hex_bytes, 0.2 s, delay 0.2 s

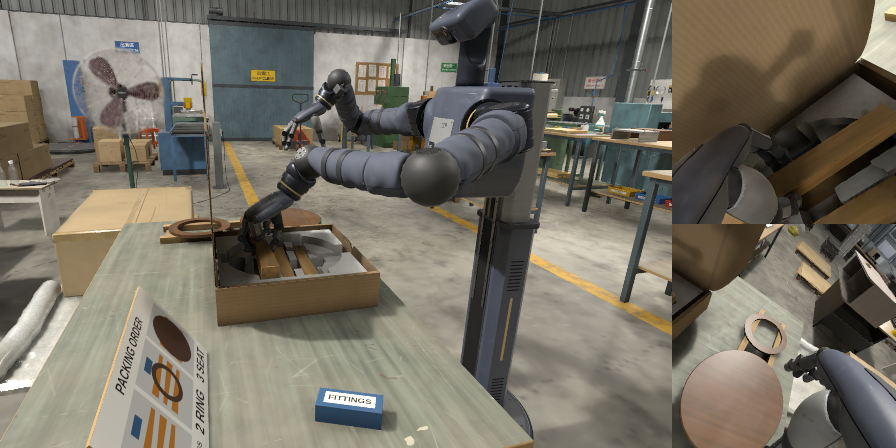R -91 162 1319, 0 100 0, -98 0 -18, 96, tips 15 -12 123, 21 106 124, 4 106 125, -13 107 122, -28 104 102. L -157 337 889, -1 100 0, 95 1 30, 25, tips 15 -27 124, 23 -67 125, 6 -68 125, -10 -43 56, -22 -41 51. Base. Camera 428, 1 30 95, 100 -3 0

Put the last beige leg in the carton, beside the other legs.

8008008008008008000008008008008008008008008008008008008008008008008007FF809800800800E45800800800800800800800800800800800800800800800800800800
